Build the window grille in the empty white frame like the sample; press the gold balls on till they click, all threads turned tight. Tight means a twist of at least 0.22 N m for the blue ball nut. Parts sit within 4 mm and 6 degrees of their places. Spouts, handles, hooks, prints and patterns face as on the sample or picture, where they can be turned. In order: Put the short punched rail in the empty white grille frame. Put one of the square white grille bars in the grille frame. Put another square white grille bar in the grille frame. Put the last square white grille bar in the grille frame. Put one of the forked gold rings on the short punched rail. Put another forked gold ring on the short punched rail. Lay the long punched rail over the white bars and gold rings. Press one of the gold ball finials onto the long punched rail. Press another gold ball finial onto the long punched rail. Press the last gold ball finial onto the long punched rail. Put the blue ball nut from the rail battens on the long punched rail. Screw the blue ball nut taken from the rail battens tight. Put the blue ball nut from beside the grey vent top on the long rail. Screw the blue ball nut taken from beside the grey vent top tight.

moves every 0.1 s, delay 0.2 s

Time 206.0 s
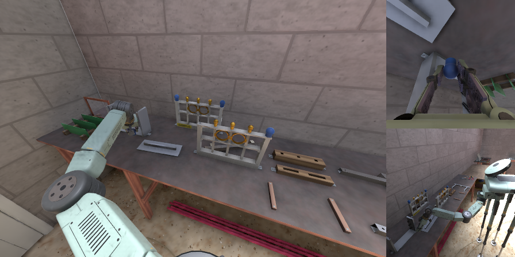C535 R406616414476584549410500456030e426582295 E504535

R521490495500503500500
R532485492500505500500
R541482490500506500500
R544481489500506499500
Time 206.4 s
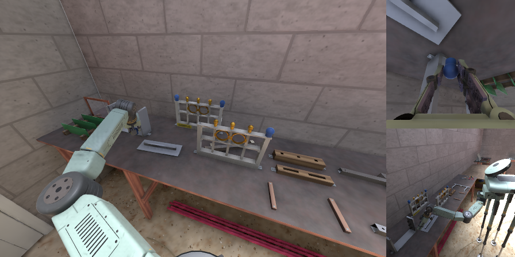C535 R411614412477584549410500457030e425581294 E504535

R546479489499506499500
R547478489499507499500e501492501
R546479489500507500500
R547480489500507500500
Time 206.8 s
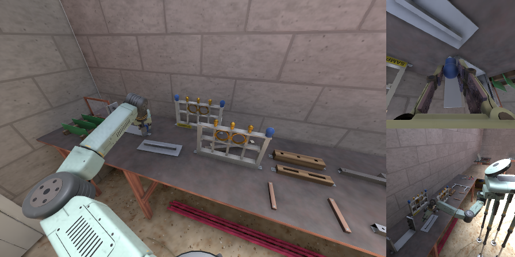C535 R432604407482584552406500467030e423577291 E504535

R545479489500506499500
R547479489500507499500
R547479489499507500500
R546479489499507500500e508489510
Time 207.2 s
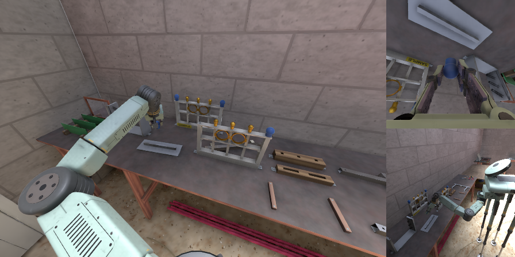C535 R452595403487583554403501476030e424573291 E504535

R546479489500507500500e509489511
R546479489500507500500e510489512
R545480489500506499500
R546479489500506499500
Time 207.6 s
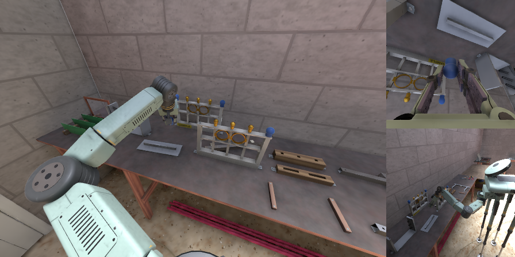C535 R472586398492584554401500486030e427568295 E504535

R546479489500507500500
R546479489500507500500
R545482489500506500500
R543485489500506500500
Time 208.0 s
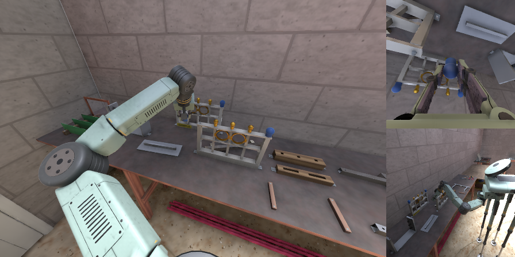C535 R489578394497584555400500494030e433562301 E504535

R533494492500505499500
R517506496500503499500
R506511499
hold
